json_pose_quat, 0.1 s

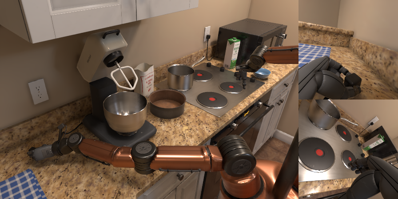R 504 15 1107, 0 0 -100, 100 0 0, 81, tips 13 -10 103, 18 89 104, 3 90 105, -11 90 102. L 153 985 947, 47 75 -46, 79 -59 -15, 12, tips 13 -22 104, 12 -56 105, 5 -37 58, -8 -34 52. Camera -582 467 1670, 85 2 -53, 2 -100 0
{"right": {"position": [0.504, 0.015, 1.107], "rotation": [0.000, 0.707, 0.707, 0.000], "gripper": 0.081, "thumb": [0.013, -0.010, 0.103], "index": [0.018, 0.089, 0.104], "middle": [0.003, 0.090, 0.105], "ring": [-0.011, 0.090, 0.102]}, "left": {"position": [0.153, 0.985, 0.947], "rotation": [0.289, -0.782, -0.345, -0.431], "gripper": 0.012, "thumb": [0.013, -0.022, 0.104], "index": [0.012, -0.056, 0.105], "middle": [0.005, -0.037, 0.058], "ring": [-0.008, -0.034, 0.052]}}

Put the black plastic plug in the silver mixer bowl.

{"right": {"position": [0.504, 0.015, 1.108]}, "left": {"position": [0.156, 0.974, 0.991], "rotation": [0.280, -0.790, -0.332, -0.433], "gripper": 0.000, "thumb": [0.016, -0.050, 0.093], "index": [0.017, -0.031, 0.095], "middle": [0.005, -0.037, 0.056], "ring": [-0.008, -0.034, 0.050]}}
